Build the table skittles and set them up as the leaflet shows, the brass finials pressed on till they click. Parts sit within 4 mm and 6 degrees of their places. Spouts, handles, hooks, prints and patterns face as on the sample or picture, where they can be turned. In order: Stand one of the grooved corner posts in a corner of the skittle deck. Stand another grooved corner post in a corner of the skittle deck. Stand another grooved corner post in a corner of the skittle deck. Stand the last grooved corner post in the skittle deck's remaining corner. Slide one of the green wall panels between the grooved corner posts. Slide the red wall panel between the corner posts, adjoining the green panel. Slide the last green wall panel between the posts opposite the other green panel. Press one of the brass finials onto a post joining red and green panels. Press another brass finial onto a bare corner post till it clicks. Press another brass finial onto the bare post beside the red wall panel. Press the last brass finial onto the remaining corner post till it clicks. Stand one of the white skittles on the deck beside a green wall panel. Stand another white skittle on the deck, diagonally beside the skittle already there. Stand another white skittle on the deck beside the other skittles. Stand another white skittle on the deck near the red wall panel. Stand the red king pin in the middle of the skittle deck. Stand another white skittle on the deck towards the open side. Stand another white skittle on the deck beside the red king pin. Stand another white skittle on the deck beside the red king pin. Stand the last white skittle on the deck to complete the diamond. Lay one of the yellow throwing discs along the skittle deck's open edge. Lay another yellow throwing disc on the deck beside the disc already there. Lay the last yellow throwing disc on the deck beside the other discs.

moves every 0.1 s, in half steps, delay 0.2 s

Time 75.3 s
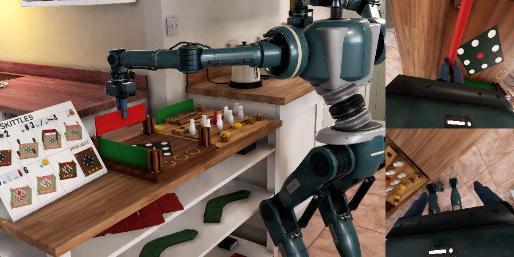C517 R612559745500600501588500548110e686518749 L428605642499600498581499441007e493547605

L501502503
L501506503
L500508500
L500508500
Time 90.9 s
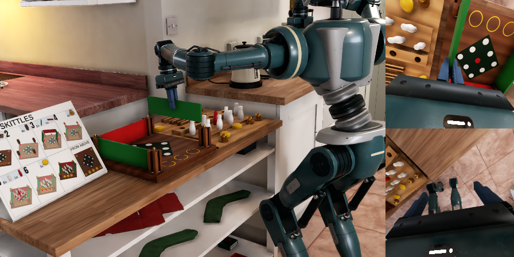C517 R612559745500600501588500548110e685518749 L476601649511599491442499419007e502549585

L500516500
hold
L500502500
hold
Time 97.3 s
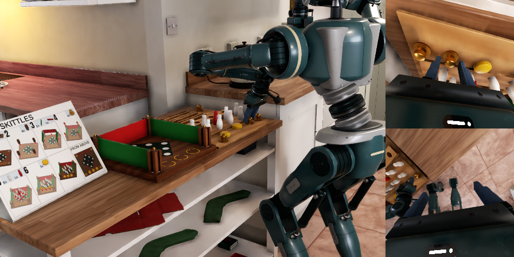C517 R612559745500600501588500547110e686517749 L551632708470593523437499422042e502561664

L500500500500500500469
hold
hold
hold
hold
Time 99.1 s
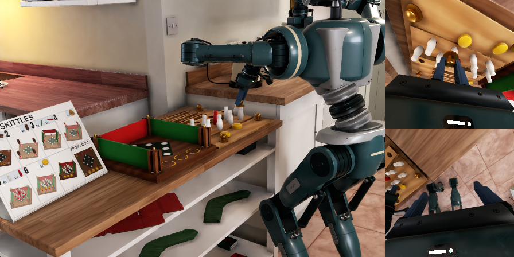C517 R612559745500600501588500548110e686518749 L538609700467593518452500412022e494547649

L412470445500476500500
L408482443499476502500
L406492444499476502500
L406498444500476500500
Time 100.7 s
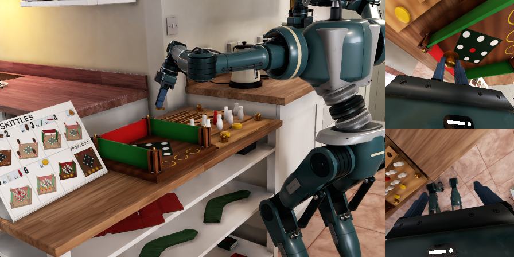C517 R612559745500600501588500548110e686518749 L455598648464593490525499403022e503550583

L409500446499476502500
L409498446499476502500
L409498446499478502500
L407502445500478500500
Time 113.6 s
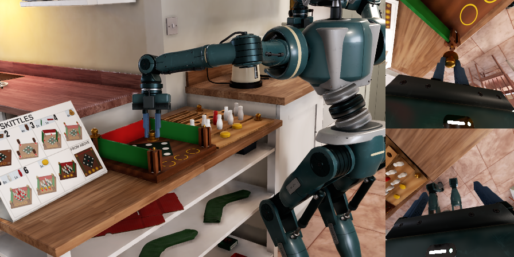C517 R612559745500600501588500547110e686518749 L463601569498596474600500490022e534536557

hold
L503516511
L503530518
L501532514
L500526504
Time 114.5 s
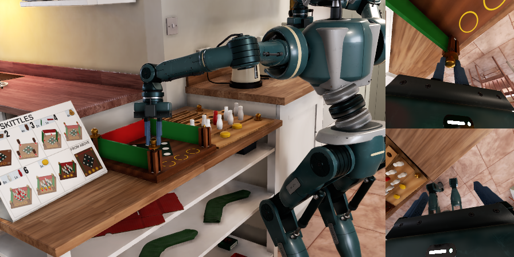C517 R612559745500600501588500548110e686518749 L463609572498596474600500490022e531537558

hold
hold
L500508500
L500516500
L499518502501500498500e495510501
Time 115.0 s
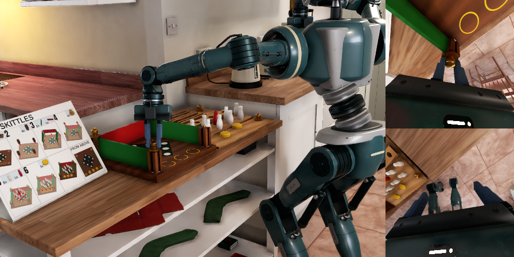C517 R612559745500600501588500548110e686518749 L463610572498596474600500490022e531537558

L499522502e495512501
hold
hold
L500516500
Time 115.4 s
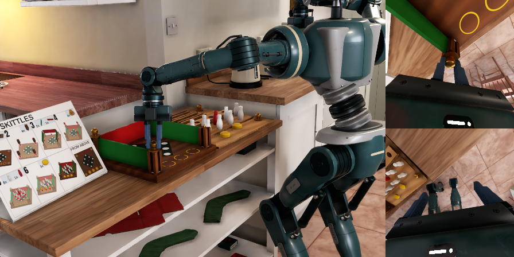C517 R613559745499600501588500548110e686518749 L463610572498596474600500490022e531538558

L500508500
L500504500
L499500502
hold
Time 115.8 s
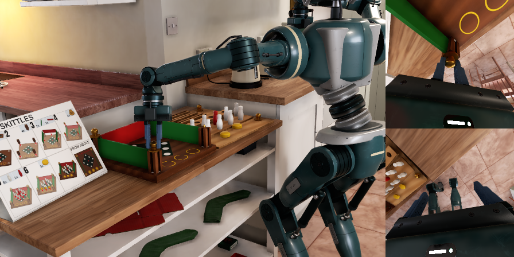C517 R612559745500600501588500547110e686518749 L463610572498597474600500490022e531538558

hold
L502500501
hold
hold
L500500500500500500521
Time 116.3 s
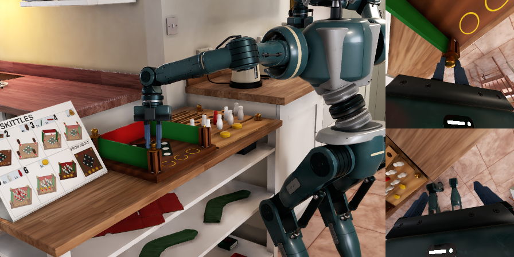C517 R612559745500600501588500547110e686518749 L463610572498596474600499490022e531538558

hold
hold
hold
L500498500
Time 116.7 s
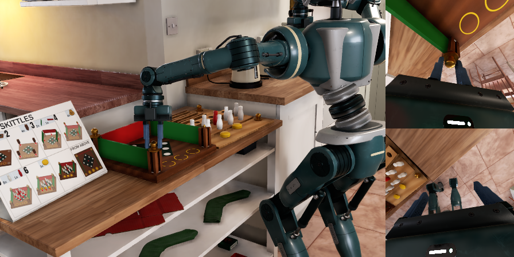C517 R612559745500600501588500548110e686518749 L463610572498596474600500490038e531538558

L500492500
L501482498
L501468498
L501458503
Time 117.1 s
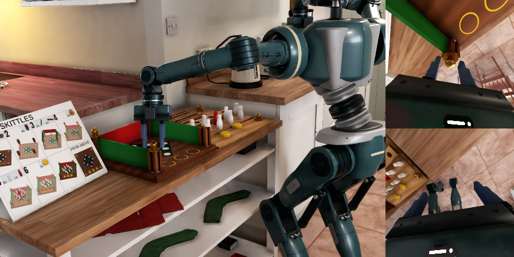C517 R612559745500600501588500548110e686518749 L463610572498596474600499490043e531538558

L502468515503500499500
L507482532e497504501
L513488561505498499500e491508504
L517490589508496498500e480508509
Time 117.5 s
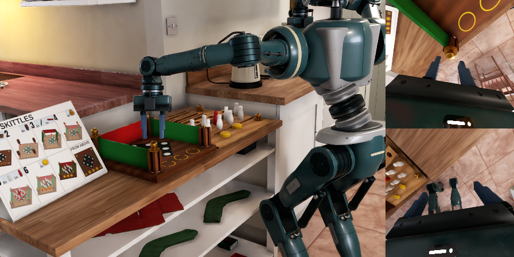C517 R612559745500600501588500547110e686518749 L464602574498597475600499490043e532536557

L519494605510496499500e473508514
L522496608510496499500e468510518
L521498610510498499500e463512522
L522500611512498500500e461514526
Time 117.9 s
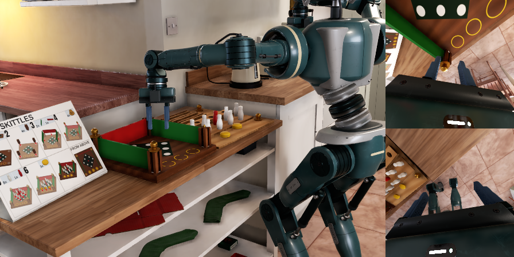C517 R612559745500600501588500548110e686517749 L467600594499598481600499493043e527538560

L521500610512496500500
L521500610510496499500
L522500611510496499500
L522500611512496500500
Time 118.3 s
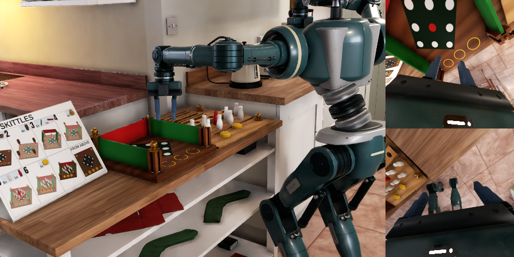C517 R612559745500600501588500547110e686518749 L471600615499599488600500495043e520540565

L521500610512498500500
L521500610510498499500
L521500610512496500500
L521500610512496500500
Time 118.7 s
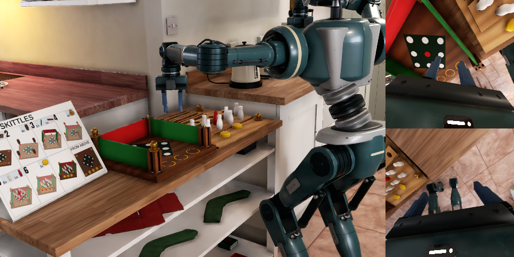C517 R612559745500600501588500548110e686518749 L476600643500600496600500497043e506544579

L521500610512498500500
L521500610512498500500
L521498610512496500500
L521498610512496500500
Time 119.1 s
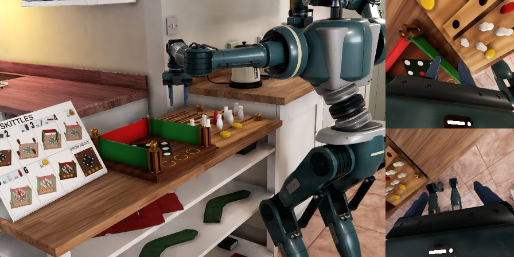C517 R612559745500600501588500548110e686518749 L481600668500600504600500500043e497548595

L521500610512496500500e477512586
L521500610512498500500e483506588
L521498610511498502500
L521498610511496502500
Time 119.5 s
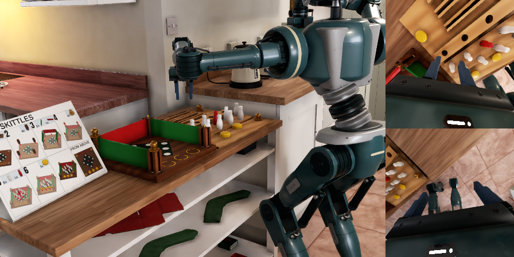C517 R612559745500600501588500548110e686518749 L485600689500599511600500503043e492551609

L521500610512496500500
L521502610512498500500
L521506610512498500500
L522510608511496502500
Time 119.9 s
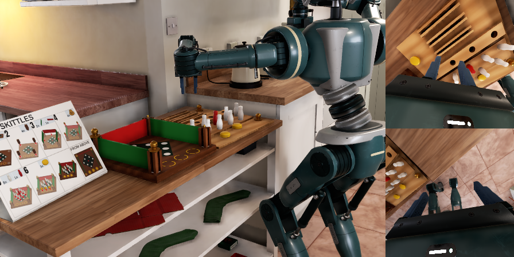C517 R612559745500600501588500548110e686518749 L489600717499598520600500505043e491554634

L520518607511496502500
L518526606511496502500
L517536604511496502500
L518544599512498500500
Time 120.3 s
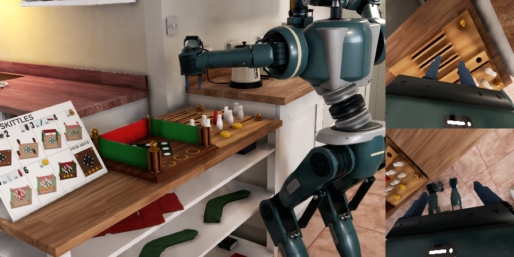C517 R612559745500600501588500548110e686518749 L493602739498596527600500508043e495556649

L516552591511498502500
L513556580511496502500
L508546556
L504530533
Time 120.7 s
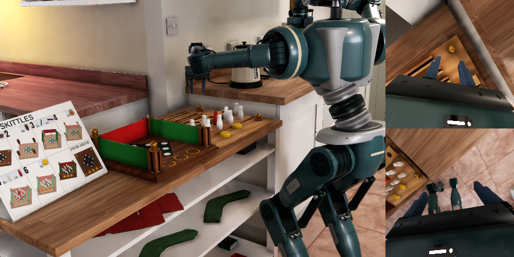C517 R612559745500600501588500548110e686518749 L498613763497594534599500510043e507561671

L501516514502500501500
hold
hold
hold
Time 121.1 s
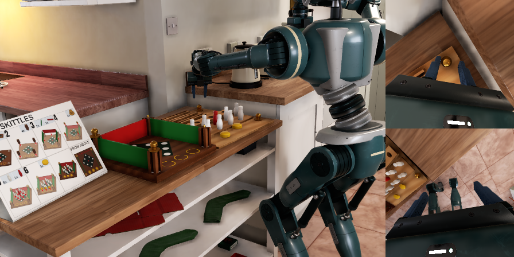C517 R612559745500600501588500548110e686518749 L499619769496593536599500511043e510563675

hold
hold
hold
L497522498
L495544497
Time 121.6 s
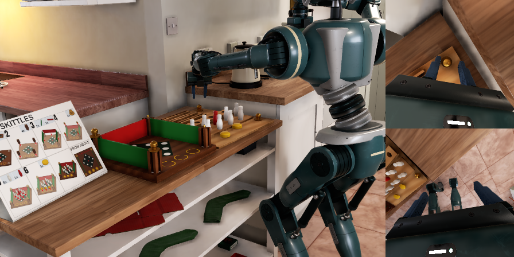C517 R612559745500600501588500548110e686518749 L499619769496593537599500511043e510563675

L496554500
L498550499
L500538500
L500526500
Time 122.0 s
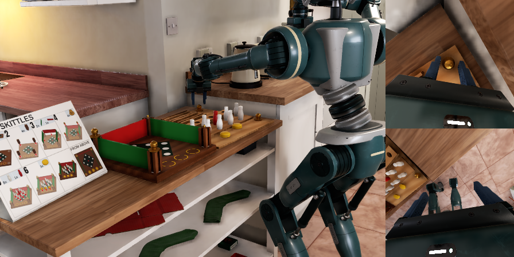C517 R612559745500600501588500547110e686518749 L498629769496593537599500511043e512568675

L500512500
hold
hold
L500500500500500500469
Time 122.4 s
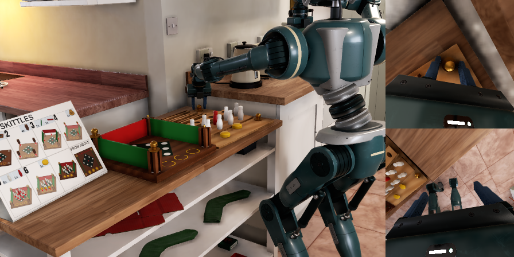C517 R612559745500600501588500547110e686518749 L498633769496593537599500511043e513569676

hold
hold
hold
hold
hold
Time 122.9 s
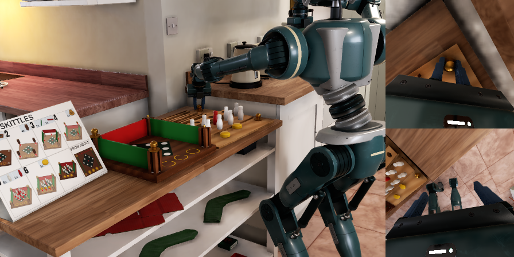C517 R612559745500600501588500548110e686518749 L498633769496593537599500511023e513569676

L500498500
L500486500
L500472500
L497468493
L494466487
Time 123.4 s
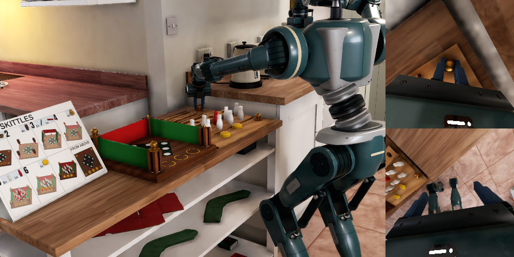C517 R612559745500600501588500548110e686518749 L498631769496593537599500511021e512568675

L489452475
L484432460500498500500
L478422447
L476424439
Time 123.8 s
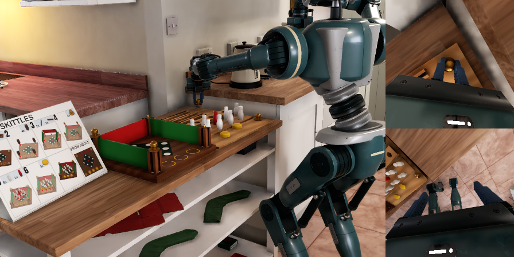C517 R612559745500600501588500548110e686518749 L496623766496593537599500511021e508565671

L471432431
L469440423498498499500
L466452417
L463462413
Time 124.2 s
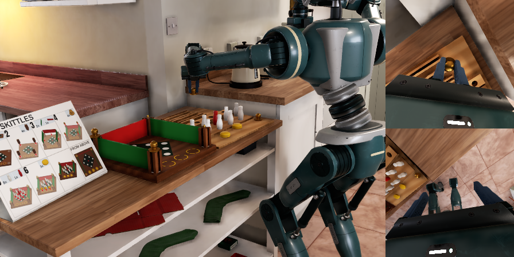C517 R612559745500600501588500548110e686518749 L491607753495593537599500512021e498559658

L461476409500498500500
L460488406
L460496406
L460498406
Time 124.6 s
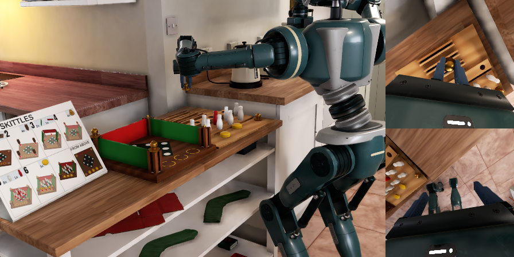C517 R612559745500600501588500548110e686518749 L482598731495593537599500514021e491555634

L460500406
L460500406500498500500
L461500405
L461502405
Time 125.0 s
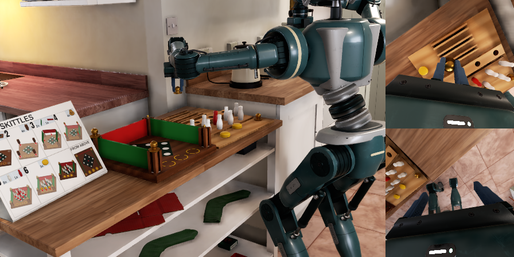C517 R612559745500600501588500548110e686518749 L474598710495593537599500514021e491553614

L460502406498498499500
L461504409
L462508412500498500500
L465510421
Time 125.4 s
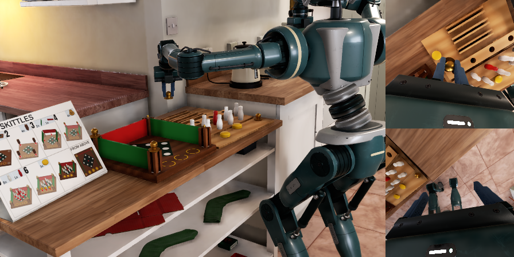C517 R612559745500600501588500547110e686518749 L465598689494593536599500516021e496549597

L475512443
L487514467
L495510485
hold
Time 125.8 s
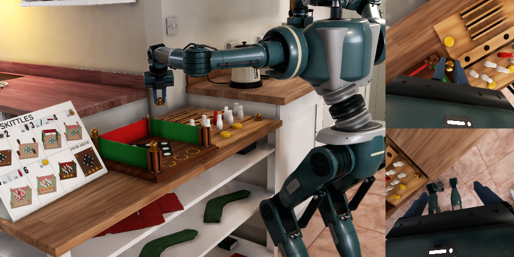C517 R612559744500600501588500547110e686518749 L459600674494593537599500516021e500546588

hold
hold
hold
L480504498
L461510495
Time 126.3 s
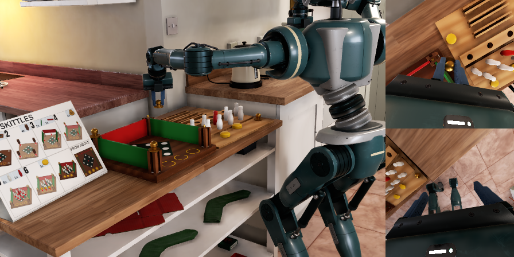C517 R612559745500600501588500548110e686518749 L459601673494593536599500516021e500546588

L451518492
L451520492
L468522495
L488526497
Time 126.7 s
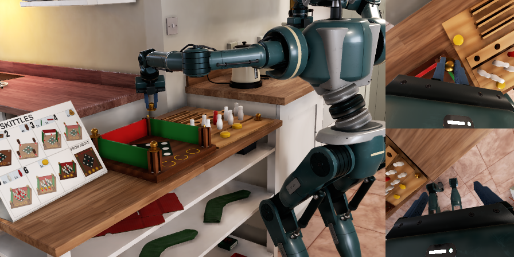C517 R612559745500600501588500548110e686518749 L450604671494593536599500516021e499547591

L498524499
L500518500
L499510502
L500504500
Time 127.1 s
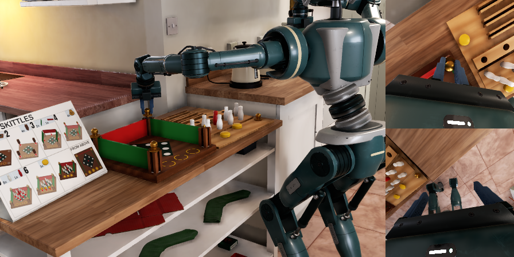C517 R612559745500600501588500548110e686518749 L447609671494593536599500516021e498549593

hold
hold
hold
L500508500
L500518500
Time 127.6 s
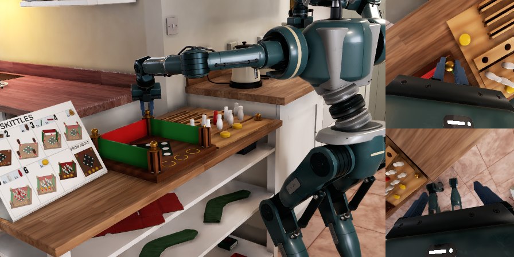C517 R612559745500600501588500547110e686518749 L447610671494593536599500516021e498549593

L500522500
L500528500
hold
hold
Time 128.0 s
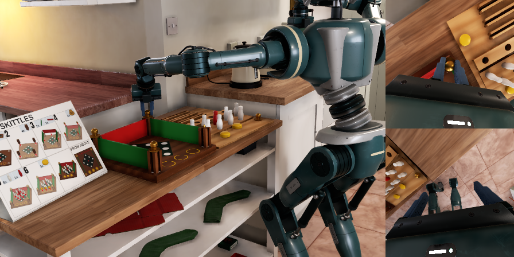C517 R613559744499600501588500548110e686518749 L447611671493592538599500517021e498549593

L500518500
L500510500
L500504500
L500500500
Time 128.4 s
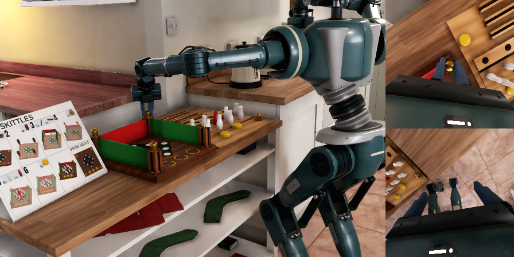C517 R612559744499600501588500548110e686518749 L447611671493593537599500517022e498549593

hold
L500498500
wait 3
L500498500500500500521
hold
L500500500
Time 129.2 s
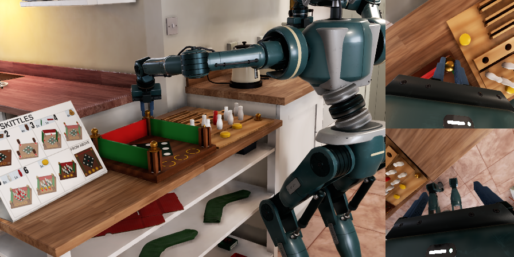C517 R612559745500600501588500548110e686518749 L447611671494593537599500516022e498549593

hold
L500500500
L500492500
L500480500
